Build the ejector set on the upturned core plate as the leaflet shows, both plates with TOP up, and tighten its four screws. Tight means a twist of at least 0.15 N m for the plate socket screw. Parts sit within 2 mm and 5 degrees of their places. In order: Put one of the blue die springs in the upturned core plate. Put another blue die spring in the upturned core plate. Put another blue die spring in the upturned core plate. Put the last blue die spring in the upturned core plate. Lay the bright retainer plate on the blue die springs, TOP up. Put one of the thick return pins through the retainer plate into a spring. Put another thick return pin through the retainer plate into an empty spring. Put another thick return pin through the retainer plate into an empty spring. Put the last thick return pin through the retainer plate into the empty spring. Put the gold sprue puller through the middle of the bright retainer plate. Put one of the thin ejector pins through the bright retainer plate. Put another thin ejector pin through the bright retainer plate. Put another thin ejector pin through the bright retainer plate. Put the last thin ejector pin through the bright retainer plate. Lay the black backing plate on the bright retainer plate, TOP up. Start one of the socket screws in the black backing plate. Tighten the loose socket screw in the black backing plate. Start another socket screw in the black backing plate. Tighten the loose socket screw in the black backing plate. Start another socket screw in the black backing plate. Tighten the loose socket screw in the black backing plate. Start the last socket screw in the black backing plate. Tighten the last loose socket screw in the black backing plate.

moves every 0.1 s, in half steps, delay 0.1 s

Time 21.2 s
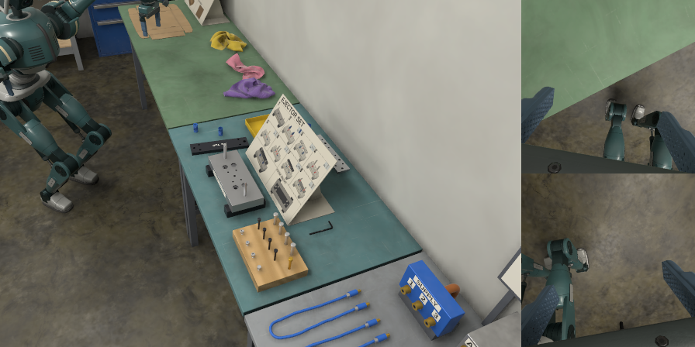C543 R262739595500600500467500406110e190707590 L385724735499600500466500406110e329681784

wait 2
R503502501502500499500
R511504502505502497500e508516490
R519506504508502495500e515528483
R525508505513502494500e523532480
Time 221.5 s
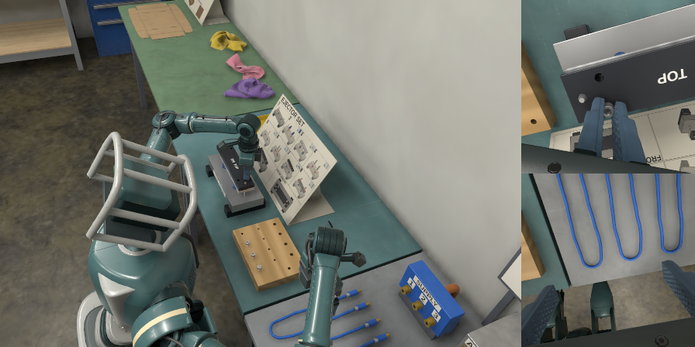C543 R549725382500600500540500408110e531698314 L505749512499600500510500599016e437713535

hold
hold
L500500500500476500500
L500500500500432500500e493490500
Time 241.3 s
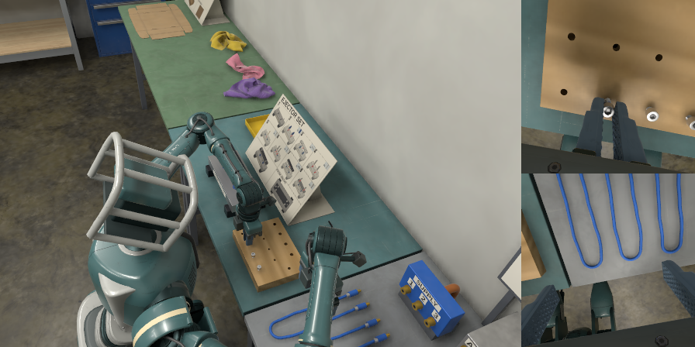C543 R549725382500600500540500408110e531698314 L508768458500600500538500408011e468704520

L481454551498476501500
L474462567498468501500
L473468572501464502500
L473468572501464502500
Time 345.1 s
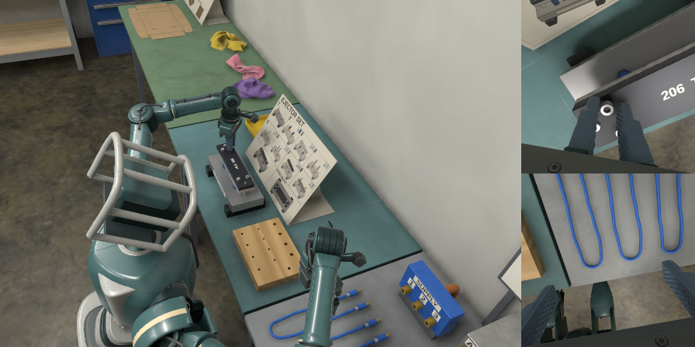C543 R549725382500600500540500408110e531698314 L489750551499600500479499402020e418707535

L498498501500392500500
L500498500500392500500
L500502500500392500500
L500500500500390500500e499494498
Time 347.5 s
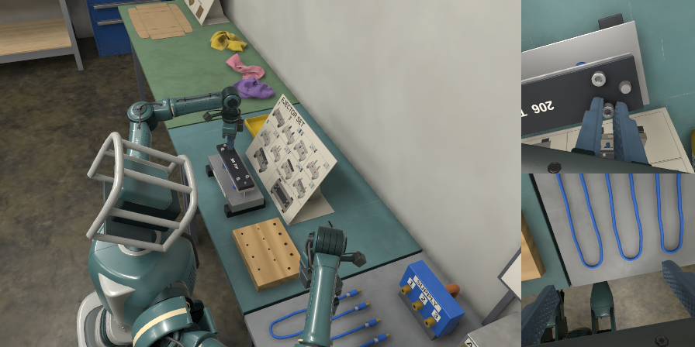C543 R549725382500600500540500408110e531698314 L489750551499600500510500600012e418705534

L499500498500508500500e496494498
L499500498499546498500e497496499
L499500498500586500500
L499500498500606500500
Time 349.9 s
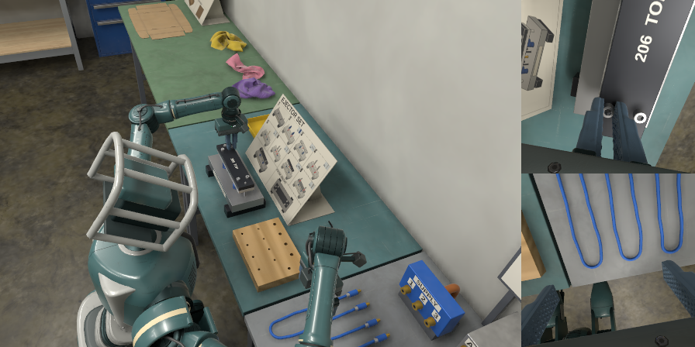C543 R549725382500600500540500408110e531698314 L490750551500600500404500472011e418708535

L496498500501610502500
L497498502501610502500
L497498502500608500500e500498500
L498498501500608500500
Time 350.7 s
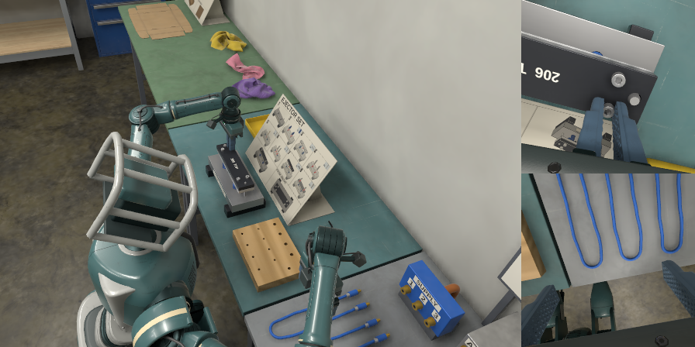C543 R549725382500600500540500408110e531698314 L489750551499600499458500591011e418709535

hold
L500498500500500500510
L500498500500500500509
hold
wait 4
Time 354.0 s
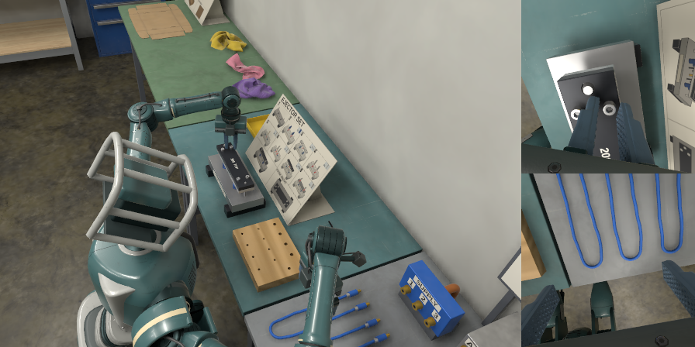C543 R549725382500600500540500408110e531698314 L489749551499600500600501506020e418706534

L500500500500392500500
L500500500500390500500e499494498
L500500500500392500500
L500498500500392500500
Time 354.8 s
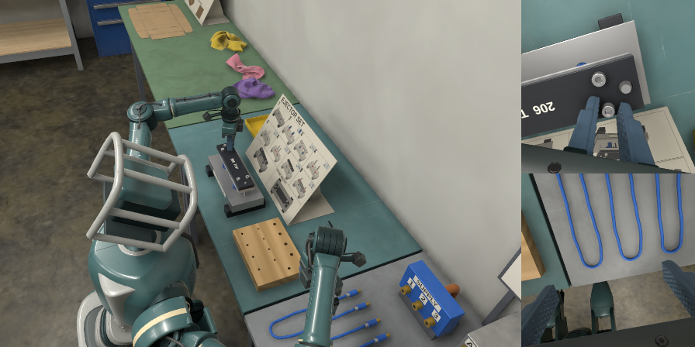C543 R549725382500600500540500408110e531698314 L489750551500600500510500600020e417705534

hold
L500500500500500500480
hold
hold
hold
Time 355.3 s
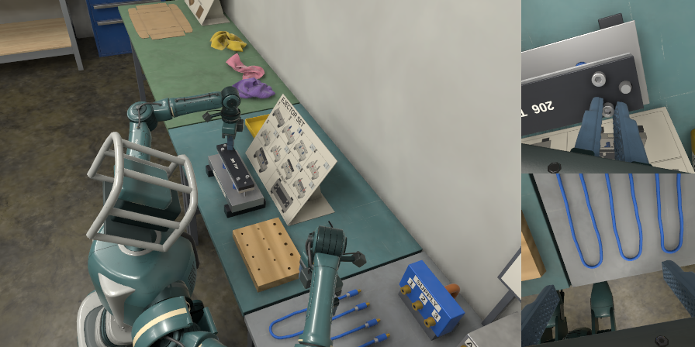C543 R549725382500600500540500408110e531698314 L489750551500600500510500600013e417705534

L499500498500524500500e499494498
L499500498500568500500
L499500498498600501500
L499500498498608501500
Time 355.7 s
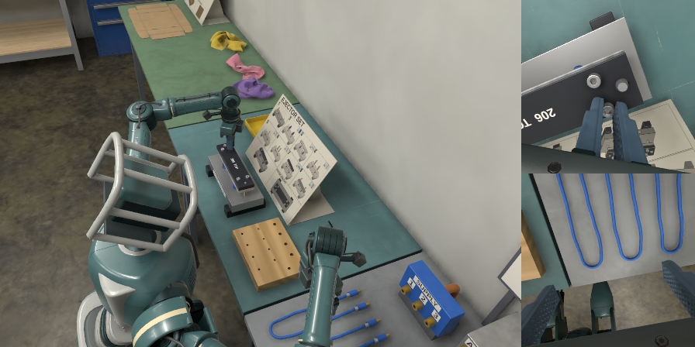C543 R549725382500600500540500408110e531698314 L489750552500600500542500591012e417705534

L499500498500608500500e500500500
L498500497500610500500
L498500497500612500500
L498500497499610503500
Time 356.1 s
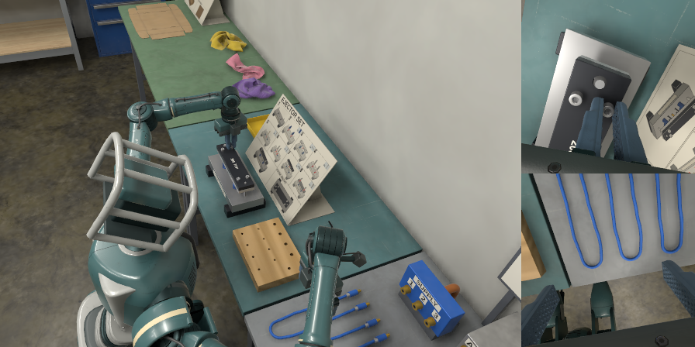C543 R549725382500600500540500408110e531698314 L489750552500600500591500542012e417706534

L498500497499610503500e503500501
L497500495498610501500
L497500495498610501500
L495500496499610503500e500500500
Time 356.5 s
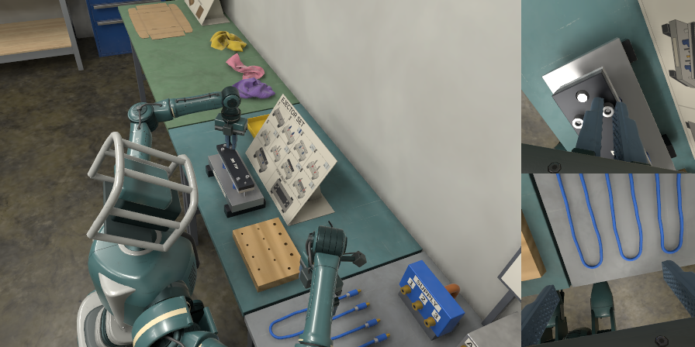C543 R549725382500600500540500408110e531698314 L490750552500600500588500452012e418707535

L495500496499610503500
L495500496499610503500
L493500497499610503500e500500500
L493500497499608503500
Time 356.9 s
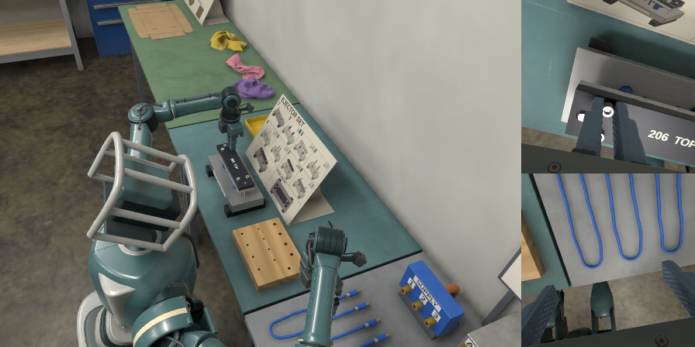C543 R549725382500600500540500408110e531698314 L490750552500600500534500406012e418707535

L494500499499608503500
L494498499499610503500
L494498499501610502500e500500500
L493498500501610502500
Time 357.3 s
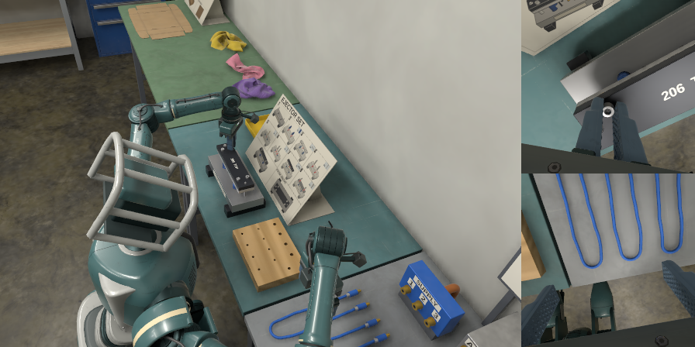C543 R549725382500600500540500408110e531698314 L490750551500600499446499416012e418708535

L494498502501610502500
L496498500501608502500e500500500
L496498500501610502500
L497498502501608502500
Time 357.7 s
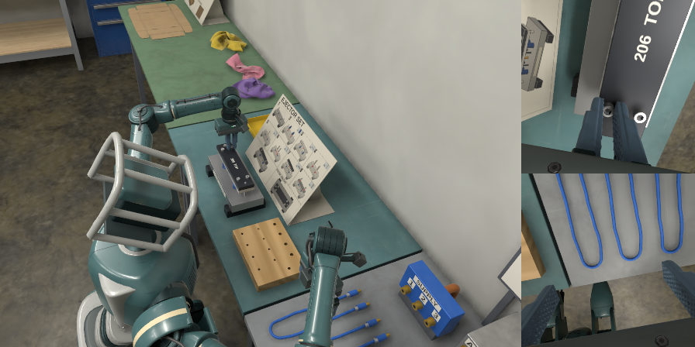C543 R549725382500600500540500408110e531698314 L490750551500600499404500473012e418708535

L497498502500608500500e500500500
L497498502500610500500
L497498502500610500500
L498498501500608500500e500500500
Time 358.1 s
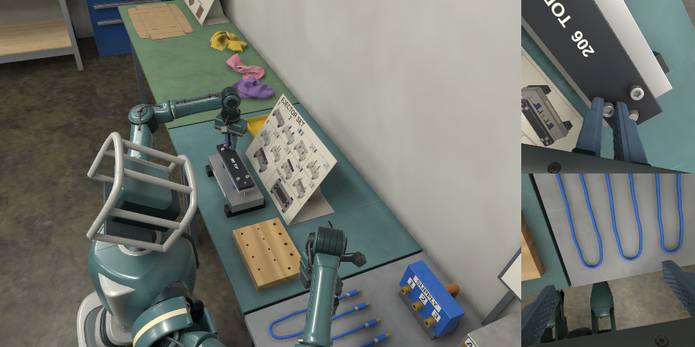C543 R549725382500600500540500408110e531698314 L489750551499600499414500551012e418709535

L498498501500584500500
L498498501500542500500
hold
hold
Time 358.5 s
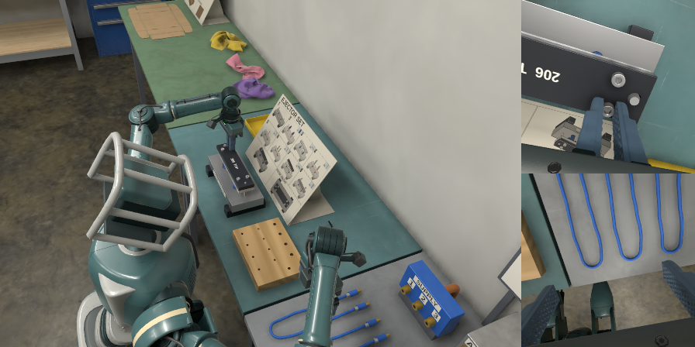C543 R549725382500600500540500408110e531698314 L489750551499600499457500590012e418709535

L500498500500500500510
L500498500500500500508
hold
hold
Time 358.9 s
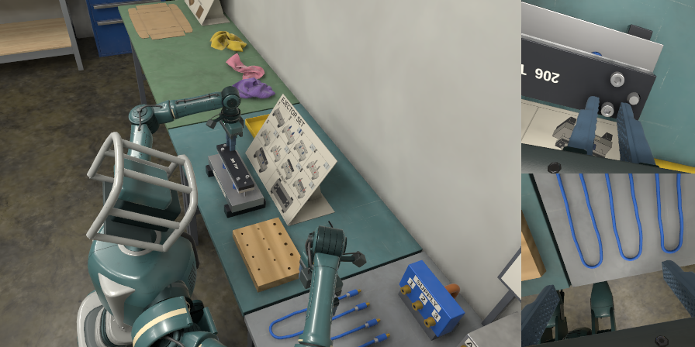C543 R549725382500600500540500408110e531698314 L489749551499600499458500591020e418709535

L500500500500492500500
L500500500500454500500
L500500500500414500500
L500500500500396500500e499492498
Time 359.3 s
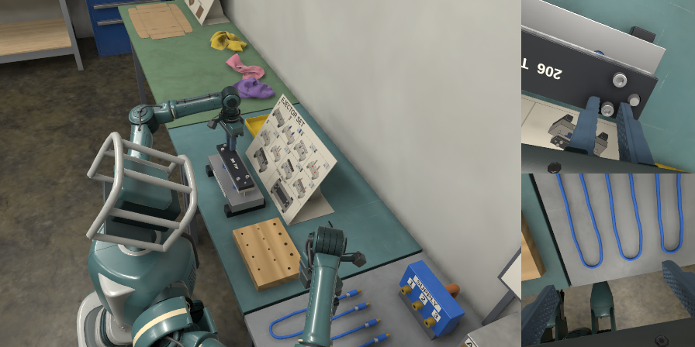C543 R549725382500600500540500408110e531698314 L489749551499600499445500583020e418709535

L500500500501392502500
L500500500501390502500
L500502500500392500500
L500500500500390500500
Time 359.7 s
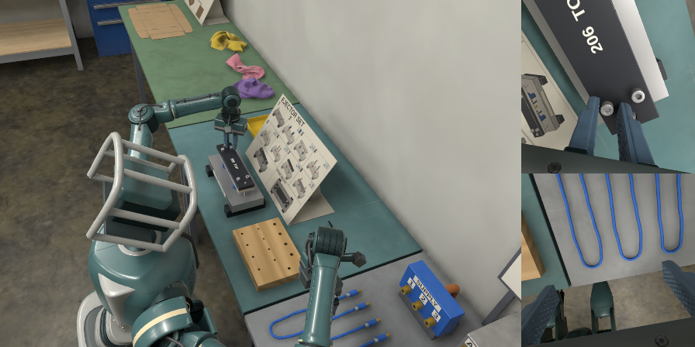C543 R549725382500600500540500408110e531698314 L489749551499600500402499519020e418708535

L500498500500390500500e499494498
L500500500500392500500
L500500500500392500500
L498500501500392500500e500496500
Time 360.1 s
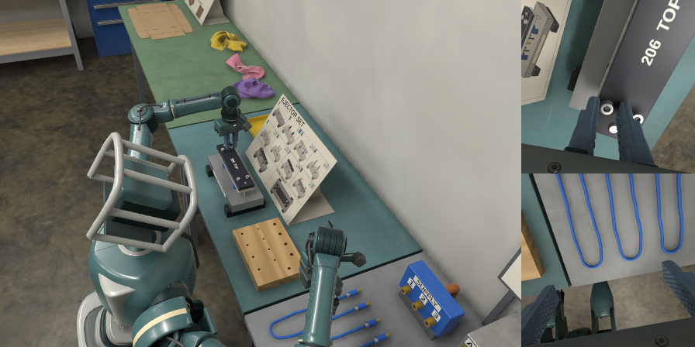C543 R549725382500600500540500408110e531698314 L489749551499600499420499441020e418708535

L500500500500392500500
L500500500500392500500
L500502500500392500500e499496498
L500500500500390500500
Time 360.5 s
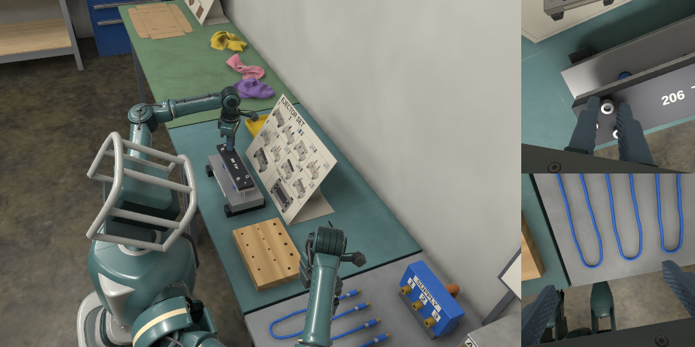C543 R549725382500600500540500408110e531698314 L489750551500600500499500400020e417707535

L500498500500392500500
L500500500500392500500
L500500500500392500500e499494498
L500500500500390500500
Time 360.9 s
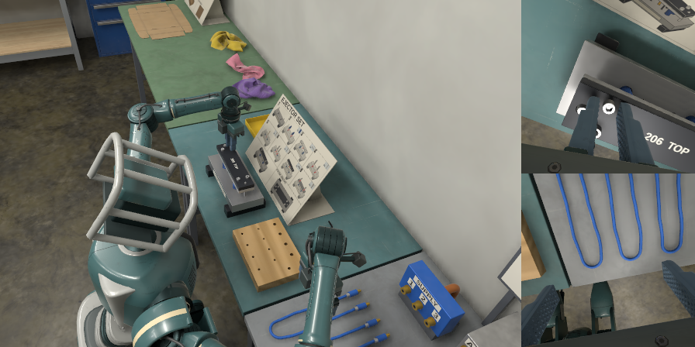C543 R549725382500600500540500408110e531698314 L489750551499600500572500431020e417707534

L500500500500392500500
L500500500500392500500e500498500
L500500500500390500500
L500500500500392500500e499494498
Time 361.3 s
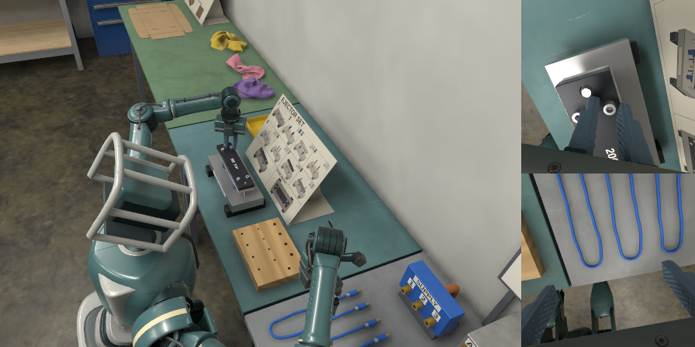C543 R549725382500600500540500408110e531698314 L489750551499600500600501496020e418706534

L500500500500390500500
L500498500500392500500
L500500500500392500500e496494498
L500500500500390500500
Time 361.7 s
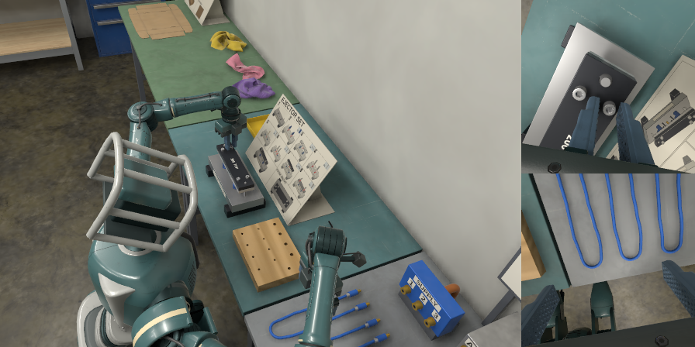C543 R549725382500600500540500408110e531698314 L489749551499600500571501570020e418706534

L500500500500398500500
L500502500500436500500
hold
hold
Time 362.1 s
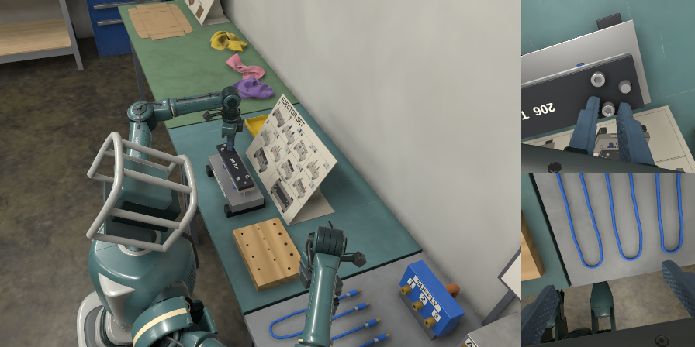C543 R549725382500600500540500408110e531698314 L489750551499600499511501599020e418705534

hold
L500500500500500500480
hold
hold
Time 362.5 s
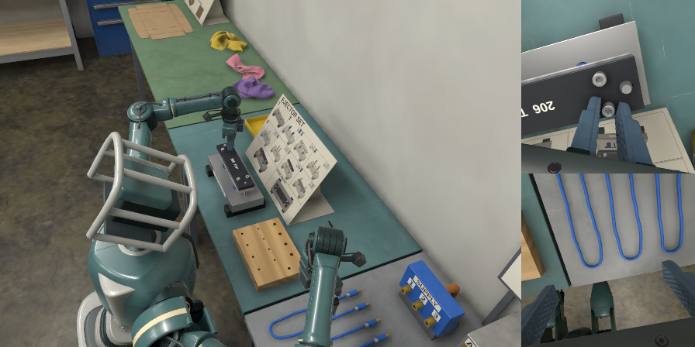C543 R549725382500600500540500408110e531698314 L489750551499600499510501600013e418705534

hold
hold
hold
L499498498500524500500
L499498498500566500500e497498499
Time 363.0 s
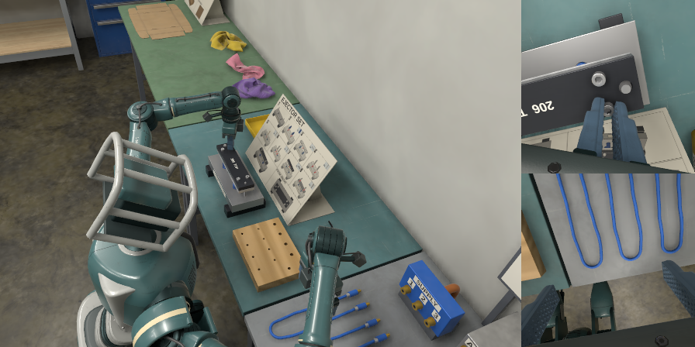C543 R549725382500600500540500408110e531698314 L489750551499600499512501599010e418705534

L499498498500596500500
L499498498500606500500
L499498498500608500500e500502500
L499498498500608500500
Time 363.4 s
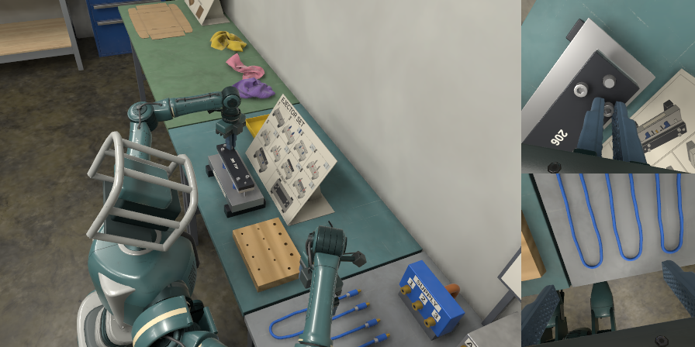C543 R549725382500600500540500408110e531698314 L489750552499600500573501569010e418706534

L498498497500606500500
L498498497500606500500e497498499
L498498497498608501500
L498498497498606501500
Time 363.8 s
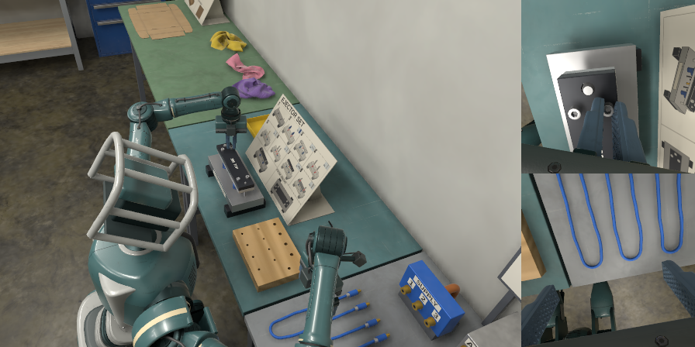C543 R549725382500600500540500408110e531698314 L490750552500600500599500486010e417706534

L497498495498608501500
L495498496499608503500
L495498496499608503500e500500500
L495498496498606501500
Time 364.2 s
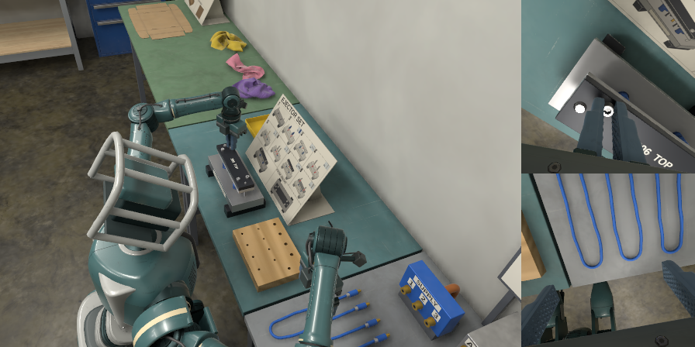C543 R549725382500600500540500408110e531698314 L490750552500600500559500419010e418707535

L496498498498608501500
L496498498501610502500e500500500
L497498499501610502500
L500498500500608500500
